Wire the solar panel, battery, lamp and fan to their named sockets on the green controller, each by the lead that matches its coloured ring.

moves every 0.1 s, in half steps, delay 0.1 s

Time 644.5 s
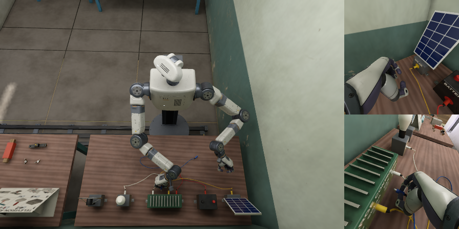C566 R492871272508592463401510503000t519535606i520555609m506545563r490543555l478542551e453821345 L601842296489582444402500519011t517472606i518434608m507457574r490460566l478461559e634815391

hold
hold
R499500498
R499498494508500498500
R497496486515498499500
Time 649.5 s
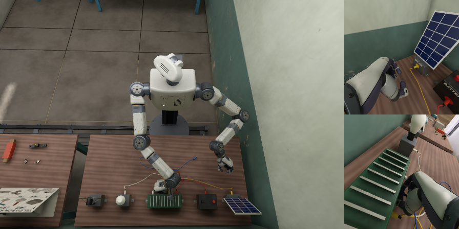C566 R491870264510596475401510502001t519534607i518555609m507545563r490543555l478542551e460808338 L601842296489582444402500519011t517472606i518434608m507457574r490460566l478461559e634815390

Rt500493500i499510499m500499501r500499501l500499501
Rt499490499i499512498m500499506r500497503l501497503
Rt499495499i499507499m500498507r500499505l501497504
Rt499501500m500499507r500499504l500499504
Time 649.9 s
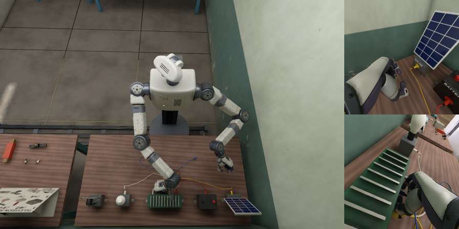C566 R492870264510596475401510502015t518525607i517566608m507544566r490541558l478540553e460808338 L601842296489582444402500519011t517472606i518434608m507457574r490460566l478461559e634815390

Ri500499500m500500506r500499506l500499503
Rm500500505r500499505l500500502
Rr500500505l501500502
Rr500500502
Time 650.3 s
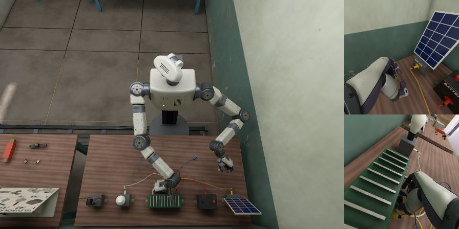C566 R492871264510596475401510502012t518528607i517566608m507543573r490540564l478539556e460808338 L601842296489582444402500519011t517472606i518434608m507457574r490460566l478461559e634815390

Rr500500501l500500502
Rl500500502
R502494508500498500500
R502484517498494501500
R504476529498482501500
